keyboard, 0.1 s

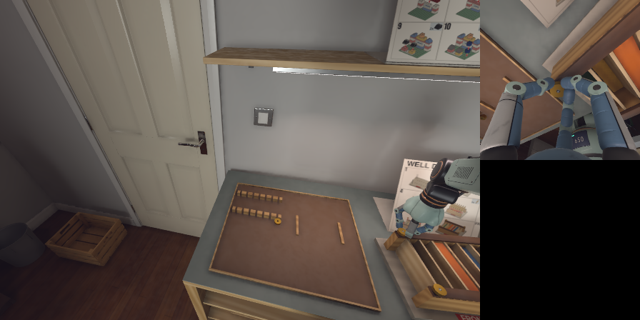R 557 586 375, -1 100 -1, 14 0 -99, 15, tips 0 -19 145, 13 3 143, 6 13 136. Base. Camera 1574, 0 60 80, 100 0 0

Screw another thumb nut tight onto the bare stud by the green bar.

> x15 thumb 0 1 0 middle -1 -1 0
